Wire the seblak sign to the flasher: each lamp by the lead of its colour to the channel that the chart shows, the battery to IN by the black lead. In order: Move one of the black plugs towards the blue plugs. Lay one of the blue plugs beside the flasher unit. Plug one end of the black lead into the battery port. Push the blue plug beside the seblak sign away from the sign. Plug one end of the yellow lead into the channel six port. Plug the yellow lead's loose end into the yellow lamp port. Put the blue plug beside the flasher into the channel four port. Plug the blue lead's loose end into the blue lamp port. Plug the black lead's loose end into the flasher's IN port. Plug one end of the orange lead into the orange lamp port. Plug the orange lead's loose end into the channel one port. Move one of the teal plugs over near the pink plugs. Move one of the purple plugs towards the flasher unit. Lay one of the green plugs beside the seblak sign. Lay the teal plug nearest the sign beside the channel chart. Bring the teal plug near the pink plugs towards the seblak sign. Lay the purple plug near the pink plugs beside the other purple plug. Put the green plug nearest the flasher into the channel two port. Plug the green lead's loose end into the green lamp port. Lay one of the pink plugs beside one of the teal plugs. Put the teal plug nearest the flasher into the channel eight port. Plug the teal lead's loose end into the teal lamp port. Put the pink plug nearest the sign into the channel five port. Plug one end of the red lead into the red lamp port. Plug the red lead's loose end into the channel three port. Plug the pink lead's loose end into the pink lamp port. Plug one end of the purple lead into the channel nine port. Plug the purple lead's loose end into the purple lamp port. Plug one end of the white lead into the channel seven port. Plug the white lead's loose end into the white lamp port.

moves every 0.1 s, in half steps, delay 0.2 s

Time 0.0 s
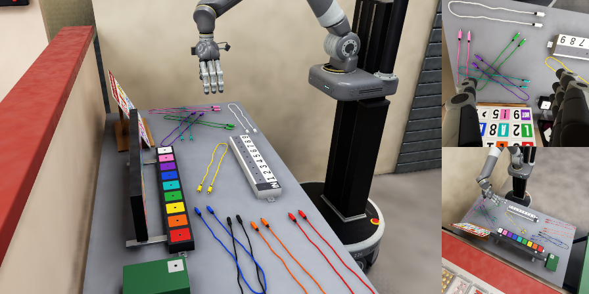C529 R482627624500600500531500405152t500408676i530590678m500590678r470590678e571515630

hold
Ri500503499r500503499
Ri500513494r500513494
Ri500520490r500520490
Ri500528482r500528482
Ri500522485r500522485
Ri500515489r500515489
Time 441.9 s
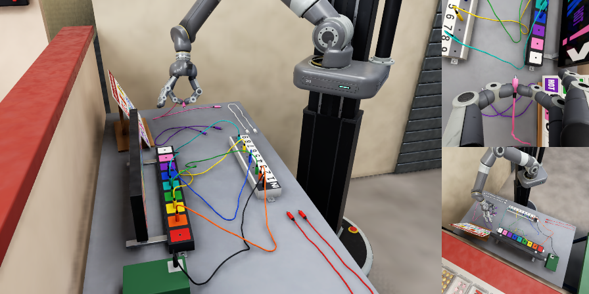C529 R460639592499592461406486469004t500485659i530594677m500512661r470594676e528505605

R549488404541498508500e538444409
R555496407534498507500e533458411
R560500414531496506500e531468414
R569502423528496505500e534474419
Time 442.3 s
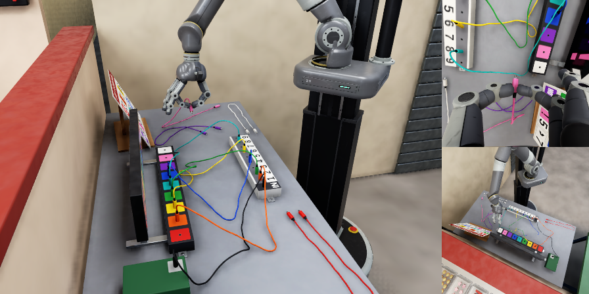C529 R470636571493599490407490465004t500485659i530594677m500512661r470595677e537491585

R572500435527498506500e536476425
R570500447526498508500e536480429
R568502456526498508500e534486434
R568502465525500506500e529492441
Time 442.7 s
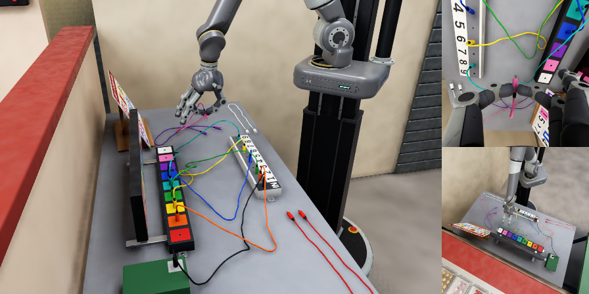C529 R486636557488599510408493461004t500485659i530594677m500512661r470594677e545486568

R566502471527500507500e524496446
R565502473530498508500e519502444
R566504475533500509500e515510432
R566510477534500513500e510520419
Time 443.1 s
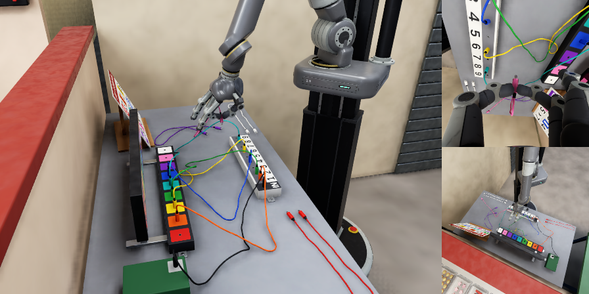C529 R501637550482594529409495459004t500485659i530594677m500512661r470594677e551484556

R567520479539500513500
R567530479541500513500
R557552481536500512500
R544576487530500508500
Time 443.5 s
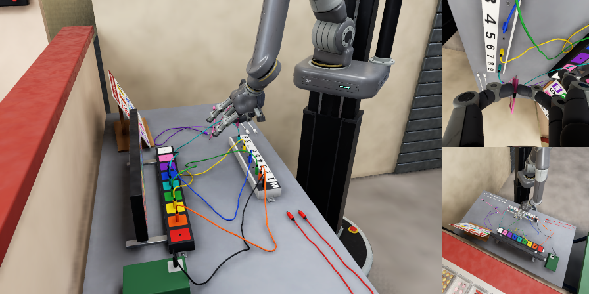C529 R515640546473580554410498458004t500485659i530594677m500512661r470594677e552491535

R528586494520500506500
R512582497508500503500
R504566500
R501544502
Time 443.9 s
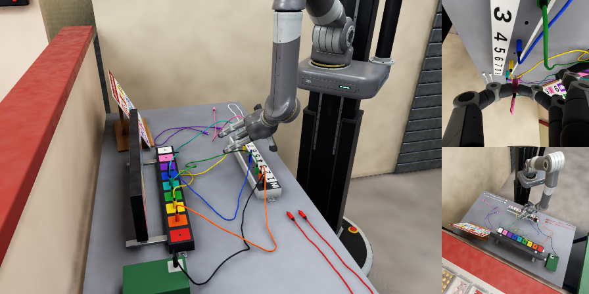C529 R521658544469569566409500458004t500485659i530594677m500512661r470594677e547512513

R500522500
R500508500t500519486m500470478
Rt500517489i500497501m500474483r500496501
Rt500513491i500494502m500479487r500494502
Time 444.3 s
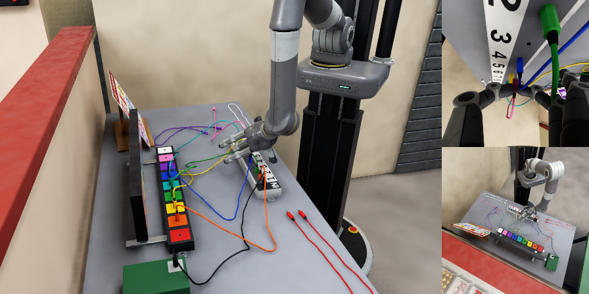C529 R522664544469569565409500457004t500485659i530594677m500512661r470594677e545518509

Rt500511493i500496502m500483490r500496501
Ri500500501r500501500
R501502502501496497500i500503499r500503499
R501508506503488497500
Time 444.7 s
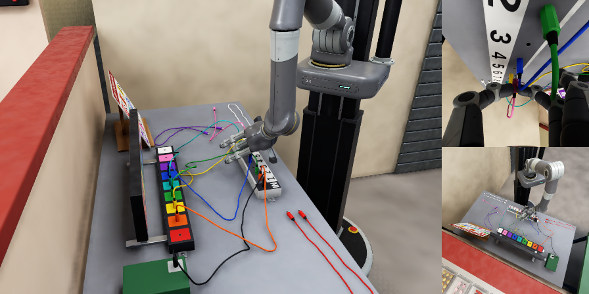C529 R522664544469569565410500457004t500485659i530590678m500512661r470590678e545518509

R500514511503482497500
R501516508502482495500i500502499r500502499e500514489
R501516506502488495500
R500514504502494499500
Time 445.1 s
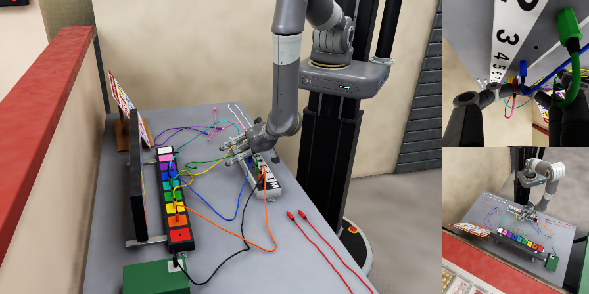C529 R522667546464569563415504447004t500485659i530593677m500512661r470593677e546520507

R500512500
R499512498t500512492m500481488
R500510500
Rt500514491m500478486
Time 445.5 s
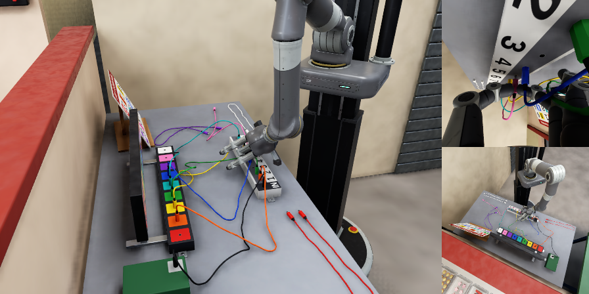C529 R521670547463569562416504445004t500485659i530594677m500512661r470594676e545523505

Rt500516490m500475484
Rt500518488m500473481
Rt500519486m500470478
R500506500t500521485m500468476
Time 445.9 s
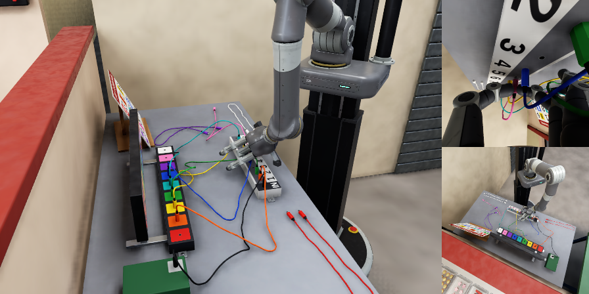C529 R521670547463569562416504445004t500485659i530594677m500512661r470594676e545523505

R500512500
R500518500
R501520497
R501520497
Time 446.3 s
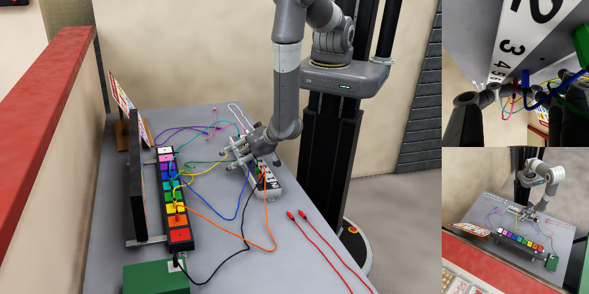C529 R521671547463569562416504446004t500485659i530594677m500512661r470594676e545525505

hold
hold
R500510500
R500508500
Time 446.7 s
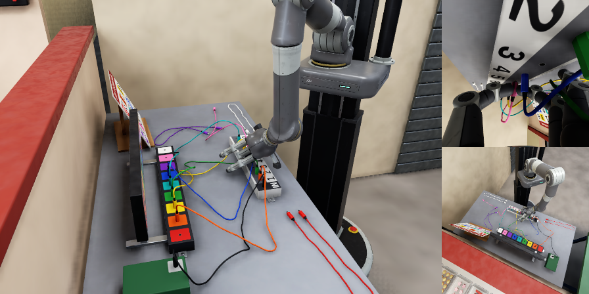C529 R521672547463569562416504446004t500485660i530594677m500511659r470594676e545526504

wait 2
R499506498507500497500
R498506496513500494500
R498508496
R499510498
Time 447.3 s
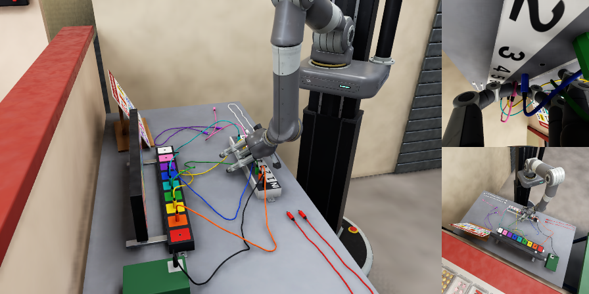C529 R521672546464568564416507446003t500484660i530594677m500511660r470594676e544527504

R499512498502498499500
R499516498
R498518496
R498518496m500471480
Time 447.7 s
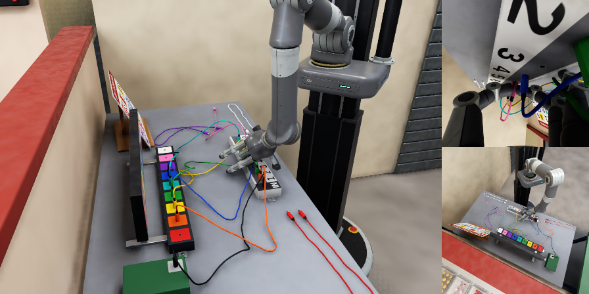C529 R521672546465567565416509446003t500484661i530594677m500511659r470594676e544527504

hold
hold
R499512498
R499508498
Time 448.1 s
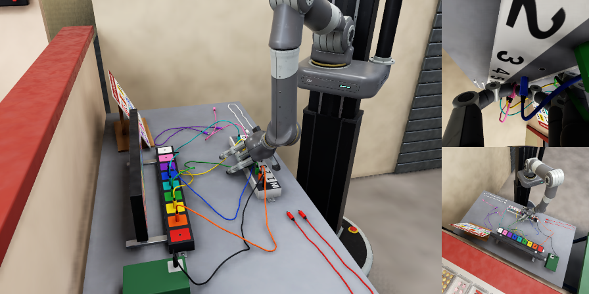C529 R521673546465567566416509446003t500484661i530594677m500510657r470594676e543528504

hold
hold
R500506500t500521485i500504498m500474485r500503499
R501504502500500500500t500512491i500515492m500486494r500514493
Rt500502496i500517491m500501501r500521488
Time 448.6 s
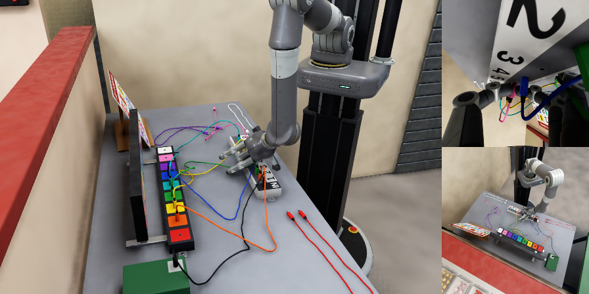C529 R521673546465567565416509446002t500484661i530594676m500510657r470594676e544528504

R501502502501500502500t500498498i500522486m500506503r500526483
R502488504498498510500t500498497i500522484m500508503r500518487
R501474506494498516500t500498498i500520484m500507503r500512491
R498474514495498513500i500515487m500503501
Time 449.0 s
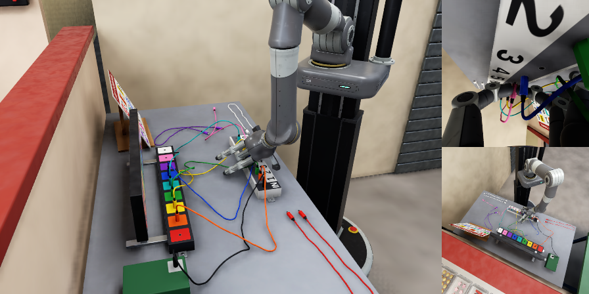C529 R521672547464568564416506446008t500483659i530618663m500514660r470620661e545526504

R494482520i500502498
R496492515i500497503m500499499
Rt500500501
Rt500500501
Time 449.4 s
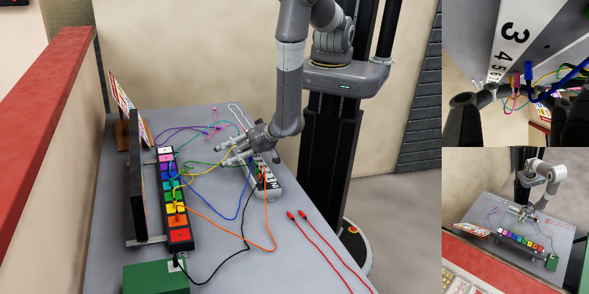C529 R520668550459567562416500445012t500482657i530627655m500517661r470625657e548522504

hold
Rt500501500m500499500
R499500498t500505500m500495500
R498500495
R496500495m500495500
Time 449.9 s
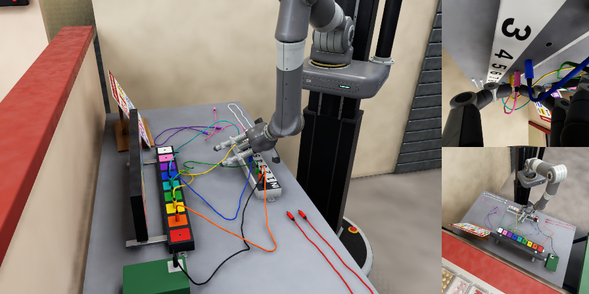C529 R520668550459567562416500445011t500482658i530625657m500516660r470625657e548522504

Rt500501500m500499500
Rt500504497i500499501m500492495r500498502
Rt500511493i500495504m500481488r500494505
Rt500518488i500492507m500471479r500493506
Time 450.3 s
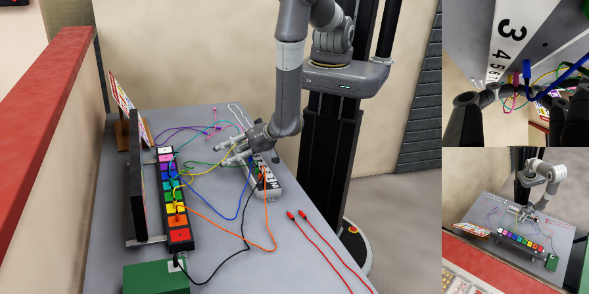C529 R520667549459567562416500445004t500485658i530625657m500513660r470625657e548522504

Rt500518488i500492507m500471479r500492506
Ri500492506r500492506
R503502497t500518489i500492506m500472480r500492506
Ri500492505r500492505
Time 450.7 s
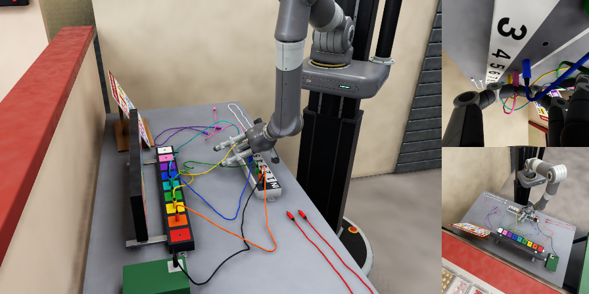C529 R520668549459567562416500445000t500487657i530617663m500510659r470617663e548523504

R502508495i500492505r500492505
R502514495i500493505m500471479r500492505
R502518495499500498500i500492505r500492505
R502522495i500495503m500471480r500492505
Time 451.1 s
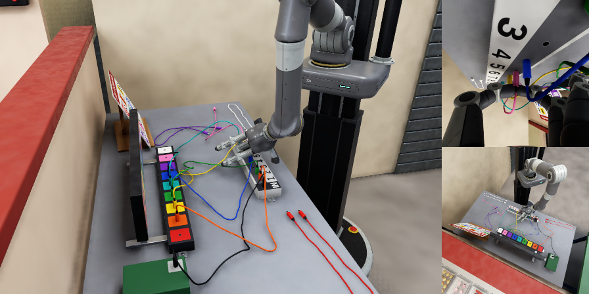C529 R520668549459566562416499446000t500488657i530607670m500511659r470607670e548523503

R501518497i500500499
Rt500517489i500500499
R502514495i500498501r500499500
R502506495i500494503
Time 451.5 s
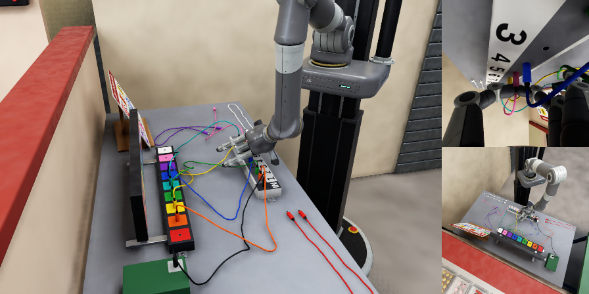C529 R520669549459567563416499446000t500488656i530603673m500511658r470599675e547524503

R502504495
Rr500498501
Ri500497501r500497501
hold
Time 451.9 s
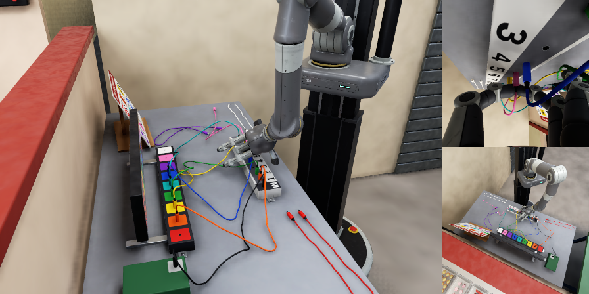C529 R520669549459567562416500446000t500488657i530597675m500510659r470598675e547524503

R500500500500500500500
hold
hold
hold
hold
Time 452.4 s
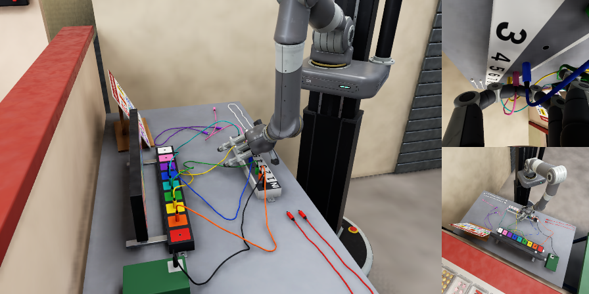C529 R520669549459567562416500446000t500488657i530595676m500510659r470595676e547524503

Rt500516490i500501499m500474482r500501499
Rt500507495i500512494m500485491r500512494
Rt500496500i500521488m500501499r500520488
Rt500491501i500519488m500508501r500525484
Rt500491501i500516489m500509501r500519487
Rt500492501i500512490m500509501r500512491
